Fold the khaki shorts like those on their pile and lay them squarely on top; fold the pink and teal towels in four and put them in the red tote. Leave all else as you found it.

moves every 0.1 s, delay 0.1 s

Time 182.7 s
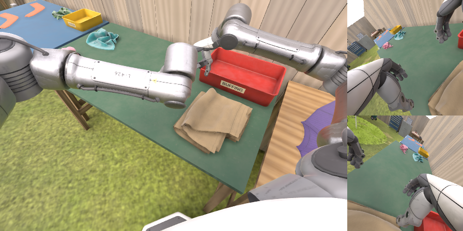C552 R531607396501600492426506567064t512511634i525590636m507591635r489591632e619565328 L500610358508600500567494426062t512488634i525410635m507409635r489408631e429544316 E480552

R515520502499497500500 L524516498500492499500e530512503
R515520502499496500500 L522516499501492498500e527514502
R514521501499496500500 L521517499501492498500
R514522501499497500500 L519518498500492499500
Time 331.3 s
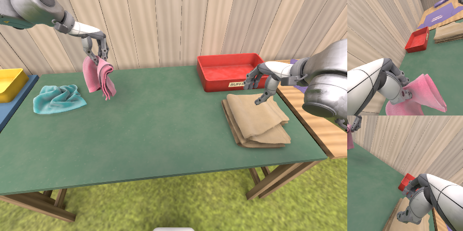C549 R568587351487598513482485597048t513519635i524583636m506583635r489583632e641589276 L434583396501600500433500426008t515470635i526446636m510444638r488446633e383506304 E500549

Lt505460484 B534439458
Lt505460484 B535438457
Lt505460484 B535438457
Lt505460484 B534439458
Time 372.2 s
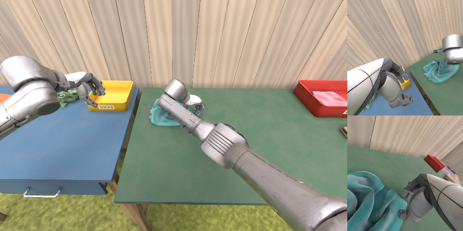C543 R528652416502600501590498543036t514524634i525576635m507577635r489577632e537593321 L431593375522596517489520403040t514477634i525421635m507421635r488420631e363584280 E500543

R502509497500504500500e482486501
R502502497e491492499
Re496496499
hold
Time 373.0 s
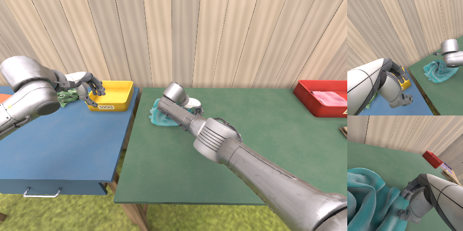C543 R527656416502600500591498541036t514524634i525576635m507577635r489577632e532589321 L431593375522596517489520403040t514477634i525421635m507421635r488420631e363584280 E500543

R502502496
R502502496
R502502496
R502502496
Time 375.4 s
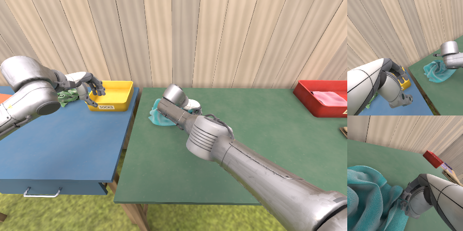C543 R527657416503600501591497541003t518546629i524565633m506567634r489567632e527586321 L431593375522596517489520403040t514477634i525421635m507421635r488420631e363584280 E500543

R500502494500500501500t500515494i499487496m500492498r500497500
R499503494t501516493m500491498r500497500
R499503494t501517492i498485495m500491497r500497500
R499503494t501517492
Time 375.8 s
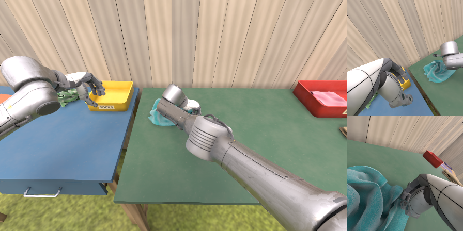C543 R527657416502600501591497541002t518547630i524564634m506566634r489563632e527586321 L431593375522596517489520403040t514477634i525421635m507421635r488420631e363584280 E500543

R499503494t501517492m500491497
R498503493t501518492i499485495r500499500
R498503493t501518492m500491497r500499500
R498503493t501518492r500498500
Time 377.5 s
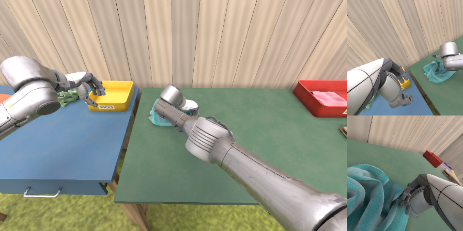C543 R524656415502600501591497541002t518547630i524564634m506566635r489560632e527587320 L431593375522596517489520403040t514477634i525421635m507421635r488420631e363584280 E500543

R501498496t501519491e504503500
R501498494500500501500t501519491m500490496e511510501
R502495494t501520491i498484494e516510501
R503491494t501520491e515507503
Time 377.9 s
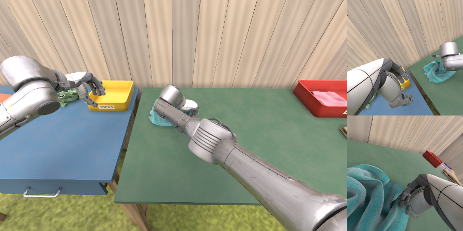C543 R524656414502600501591498541002t518546630i524564635m506565635r489560632e532590320 L432593375522596517489520403040t514477634i525421635m507421635r488420631e363584280 E500543

R502487495t501520491i498483494m500489496e513503503
R502484496499500501500t502520491r500499500e512500503
R502484496499498500500t502521490e514501503
R502485495500495500500t502521490i497482493m500488495r500498500e518505502
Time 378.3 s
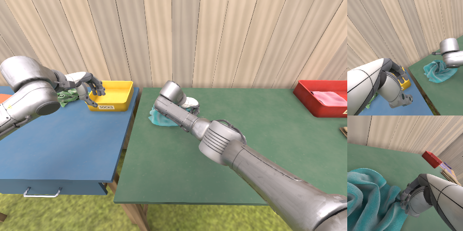C543 R525649413502600501591498542001t518547631i525563635m506565636r489559632e539593321 L431592375522596517489520403040t514477634i525421635m507421635r488420631e363584280 E500543

R502485495500493500500t502522490e518506501
R502484495500493500500t502522490
R501485496500493500500t502522490
R501485496500494499500t502522489i498481492m500488494r500499500
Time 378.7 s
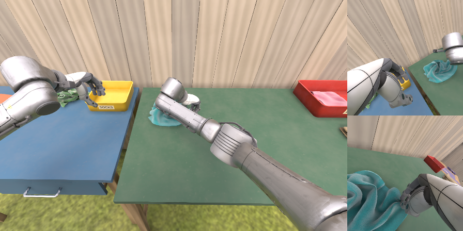C543 R524643412502600502586497552001t518547631i524563636m506564636r489557632e548596321 L431593375522596517489520403040t514477634i525421635m507421635r488420631e363584280 E500543

R501486496500494499500t502522489
R502487496500495500500t502522489
R502491496500496500500t502522489
R501494497500497500500t502522489
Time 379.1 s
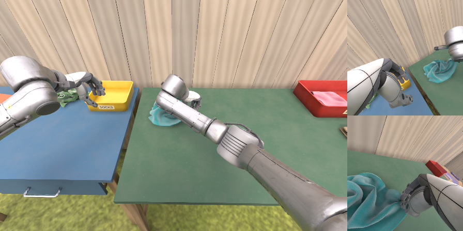C543 R525639411503600502582496557001t518547631i525563636m506564636r489557632e552598321 L431593375522596517489520403040t514477634i525421635m507421635r488420631e363584280 E500543

R501496498t502522489
Rt502522489
Rt502522489
Rt502522489
Rt502522489
Rt502522489
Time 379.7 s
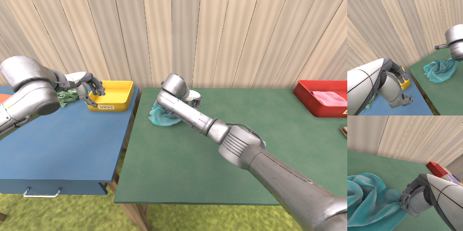C543 R525638411503600502582496558001t518547631i525563636m506564636r489557632e553598321 L431593375522596517489520403040t514477634i525421635m507421635r488420631e363584280 E500543

R501497498500499500500t502522489
R501493497501497500500t502522489
R501487496502494500500t502522489
R502480494502491500500t502522489
R503474493502489500500t502522490
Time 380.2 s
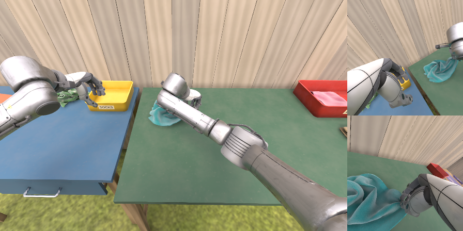C543 R525635410503600504578495563000t518547631i525563636m506564636r489557632e558599321 L431593375522596517489520403040t514477634i525421635m507421635r488420631e363584280 E500543

R503471492503487500500t502522490
R504470491503485500500t502521490e527499500
R504468490503485500500t502521490m500490496e528497500
R504468489503485501500t502521490
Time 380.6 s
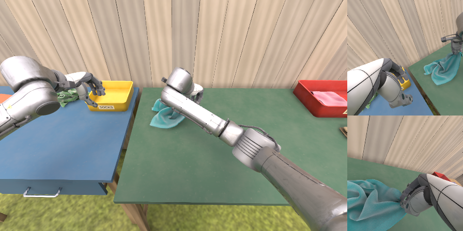C543 R526621407502600510562491578000t518548631i525563636m506562635r489557632e569600320 L431593375522596517489520403040t514477634i525421635m507421635r488420631e363584280 E500543

R505469489503486501500t502521490i497480492
R505470489503487501500t502521489m500490495r500499500
R506469489503487502500t502522489
R507469489503488502500t502522489m500489495
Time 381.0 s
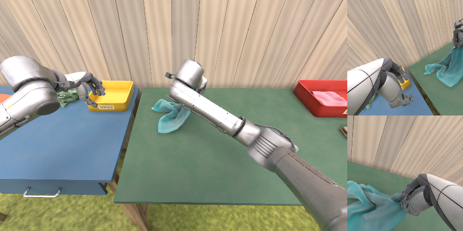C543 R527610403499599514547488587000t518548631i525563636m506561635r489556632e578599319 L431593375522596517489520403040t514477634i525421635m507421635r488420631e363584280 E500543

R508469488503488502500t502522489e522492499
R508469487503488502500t502522489
R509470487503488502500t502522489
R510471487503488502500t502522489
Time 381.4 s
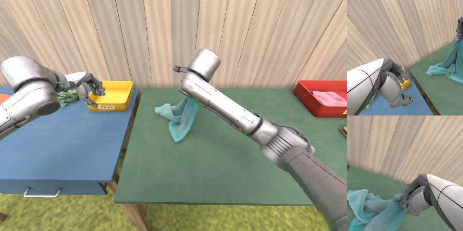C543 R530596398493598519529484594000t518548631i525563636m507561635r489556632e587596319 L431593375522596517489520403040t514477634i525421635m507421635r488420631e363584280 E500543

R510471487503488502500t502522489
R510470486503488502500t502522489
R510470486503488502500t502522489
R510471485503489502500t502522489r500499500
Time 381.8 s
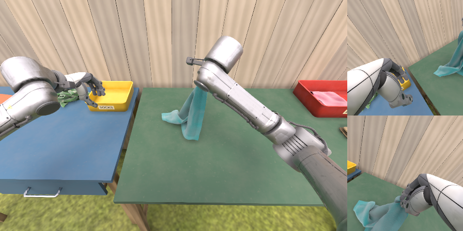C543 R533584393487597521513480597000t518548631i525562636m507561635r489556632e595594317 L431593375522596517489520403040t514477634i525421635m507421635r488420631e363584280 E500543

R510472485503490503500t502522489i496481492e518491497
R510472484503490503500t502522489
R511472484503490503500t502522489
R511473483502490503500t502522489i498481492
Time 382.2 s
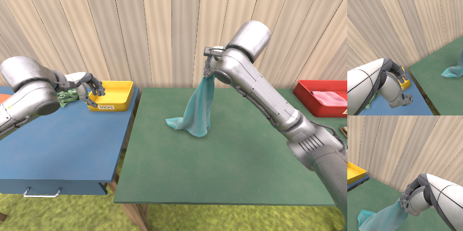C543 R537572386480595524499476597000t518548631i523562636m506560635r489555632e602591315 L431593375522596517489520403040t514477634i525421635m507421635r488420631e362584280 E500543

R511474482502490503500t502522489
R511475483502491503500t502522489
R510477484502492503500t502522489
R508481487502493502500t502522489
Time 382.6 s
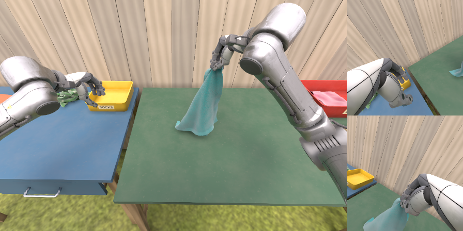C543 R540561380473593524487472595000t518548631i523562636m506560635r489555632e608588313 L431593375522596517489520403040t514477634i525421635m507421635r488420631e362584280 E500543

R507486490502495502500t502522489
R504491493501497501500t502522489
R502496496t502522489
R501498498500499500500t502522489
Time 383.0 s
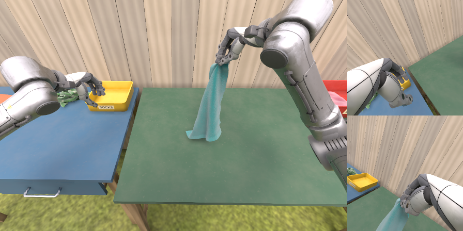C543 R542558377471593524483470594000t518548631i523562636m506560635r489555632e610587312 L431593375522596517489520403040t514477634i525421635m507421635r488420631e362584280 E500543

Rt502522489
Rt502522489
Rt502522489
Rt502522489
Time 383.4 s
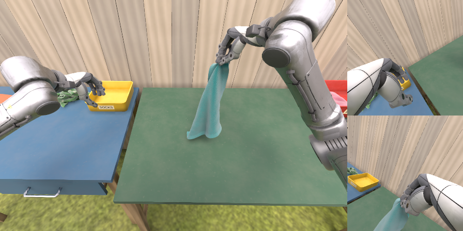C543 R542558377471593524482470594000t518548631i523562636m506560635r489555632e610587312 L431593375522596517489520403040t514477634i525421635m507421635r488420631e362584280 E500543

Rt502522489
Rt502522489
Rt502522489
Rt502522489
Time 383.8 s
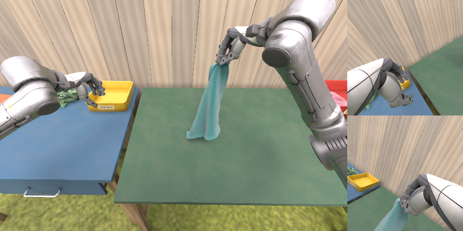C543 R542558377471593524483470594000t518548631i523562636m506560635r489555632e610587312 L431593375522596517489520403040t514477634i525421635m507421635r488420631e362584280 E500543

Rt502522489
Rt502522489
Rt502522489
Rt502522489
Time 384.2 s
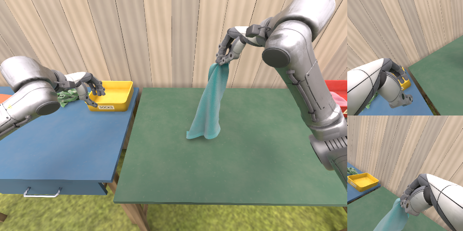C543 R542558377471593524483470594000t518548631i523562636m506560635r489555632e610587312 L431593375522596517489520403040t514477634i525421635m507421635r488420631e362584280 E500543

Rt502522489
Rt502522489
Rt502522489
Rt502522489
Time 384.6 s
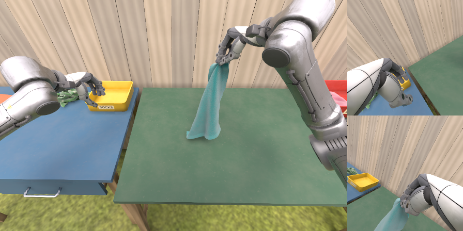C543 R542558377471593524483470594000t518548631i523562636m506560635r489555632e610587312 L431593375522596517489520403040t514477634i525421635m507421635r488420631e362584280 E500543

Rt502522489
Rt502522489
Rt502522489
Rt502522489
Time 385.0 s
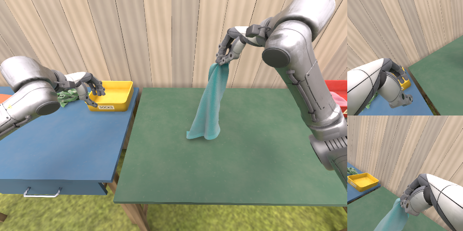C543 R542558377471593524483470594000t518548631i523562636m506560635r489555632e610587312 L431593375522596517489520403040t514477634i525421635m507421635r488420631e362584280 E500543

Rt502522489
Rt502522489
Rt502522489
Rt502522489
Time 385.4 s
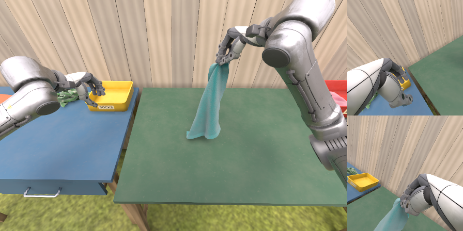C543 R542558377471593524483470594000t518548631i523562636m506560635r489555632e610587312 L431593375522596517489520403040t514477634i525421635m507421635r488420631e362584280 E500543

Rt502522489
Rt502522489
Rt502522489
Rt502522489
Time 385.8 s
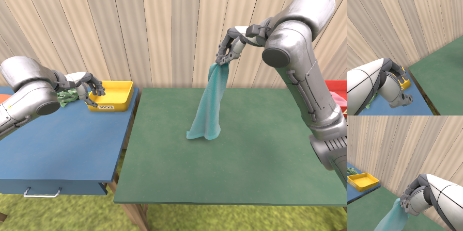C543 R542558377471593524483470594000t518548631i523562636m506560635r489555632e610587312 L431593375522596517489520403040t514477634i525421635m507421635r488420631e362584280 E500543

Rt502522489
Rt502522489 Lt500502500i500499500m500499500r500499500
R501498499500499500500t502522489 L503500498500501499500t499504500i500496500m500496500r500496500
R501497499500497500500t502522489 L506502498499501497500
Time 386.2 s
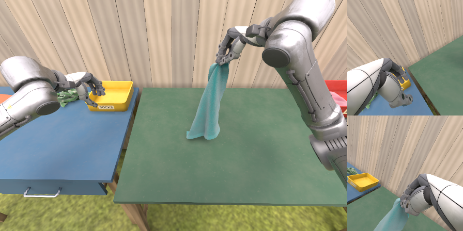C543 R542558377471593524482470594000t518548631i523562636m506560635r489555632e610587312 L431593375522596517489520403041t514478634i525420635m507421635r488420631e362584280 E500543

R502495499500494499500t502522489 L511505497498502495500
R503494498500492498500t502522489 L515507497498503493500
R503493498500490498500t502522489 L518508497498504491500
R503492498499489499500t502522489 L520509496498505490500
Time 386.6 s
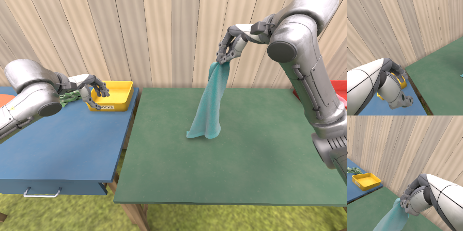C543 R543556377470593520471471591000t518548631i523562636m506560635r489555632e612584312 L437596374532594513487518403048t513481634i525417635m507417635r488417631e364588280 E500543

R503492498499489499500t502522489 L522510496497505490500
R503493498500489498500t502522489 L522511496497505490500
R503493498500488498500t502522489 L523512496497505490500
R502494498499488498500t502522489 L523512496497504490500
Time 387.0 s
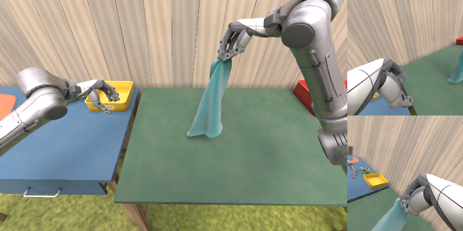C543 R544553376470594514456473585000t518549631i523562636m506560635r489555632e613581313 L447601372546588506482516403048t513481634i525417635m507417635r488417631e367594280 E500543

R502494499499488498500t502522489 L523512497497504490500
R503494499500489498500t502522489 L523512497497504489500
R503495498501489498500t502522489 L524512496497504489500
R503496497501489498500t502522489 L525513496497503490500
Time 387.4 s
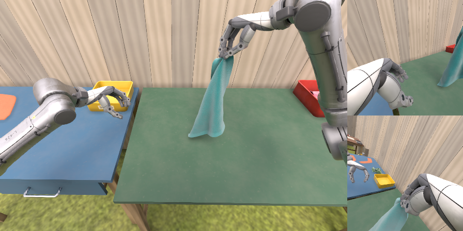C543 R544551376471595509441475577000t519549631i523562636m506560635r489555632e614578314 L458606371560580499478514403048t513481634i525417635m507417635r488417631e372602280 E500543

R503496498500488498500t502522489 L525513497497503490500
R503495498500488498500t502522489 L525513497497503490500
R502496498501489498500t502522489 L526514497496502490500
R502497498501489497500t502522489 L527514497496502490500
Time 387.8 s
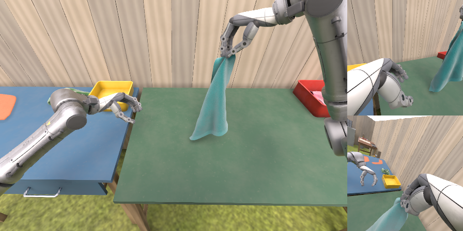C543 R545550375473596505428477566000t519549631i523562636m506560635r489555632e614575315 L469612370570571492477513404048t513481634i525417635m507417635r488417631e379609281 E500543

R502497498501489497500t502522489 L527514497496503490500
R502496498501489498500t502522489 L526514497497503490500
R502497498501489498500t502522489 L524514497497502491500
R502497497500490498500t502522489 L522512497497501493500
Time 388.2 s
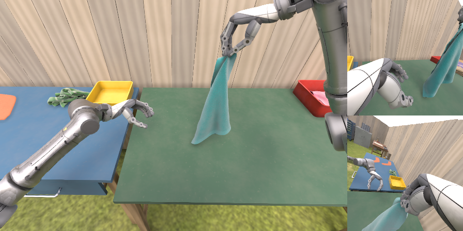C543 R546549375476597502419478554000t519549631i523562636m506560635r489555632e613572316 L479617369578561486474511404048t513481634i525417635m507417635r488417631e386617281 E500543

R501498497500493499500t502522489 L517508498498501494500
R500498498500496499500t502522489 L512506498499501496500
R500499499500498499500t502522489 L506503498
Rt502522489i499481492 L502500499500500499500
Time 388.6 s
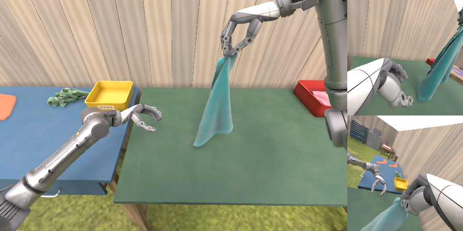C543 R547549375477597500414480547000t519549631i523562636m506560635r489555632e612570317 L486620368582554483474510404048t513481634i525417635m507417635r488417631e390620281 E500543

Rt502522489
Rt502522489 L500499499
Rt502522489m500490496
Rt502522489r500499500
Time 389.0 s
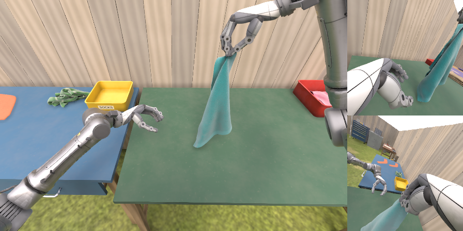C543 R547549375478597500414480546000t519550631i526555634m506560635r489555632e612570317 L486620368583554483474510404048t513481634i525417635m507417635r488417631e390620281 E500543

Rt502522489
Rt502522489
Rt502522489
Rt502522488m500489495
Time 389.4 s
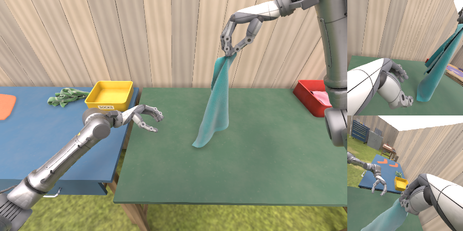C543 R547549375478597500414480546000t519550631i526556634m506560635r489554632e612570317 L486620368583554483474510404048t513481634i525417635m507417635r488417631e390620281 E500543

Rt502522488
Rt502522488
Rt502522489
Rt502522489
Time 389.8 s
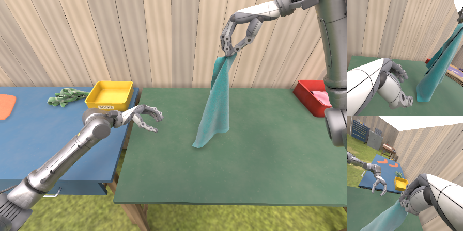C543 R547549375478597500414480546000t519550631i526556634m507560635r489554632e612570317 L486620368583554483474510404048t513481634i525417635m507417635r488417631e390620281 E500543

Rt502522488
Rt502522488
Rt502522488
Rt502522488
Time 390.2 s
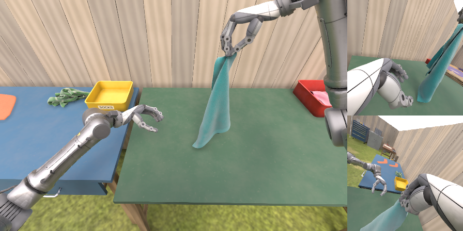C543 R547549375478597500414480546000t519550631i526556634m507560635r489554632e612570317 L486620368583554483474510404048t513481634i525417635m507417635r488417631e390620281 E500543

Rt502522488
Rt502522488
Rt502522488
Rt502522488
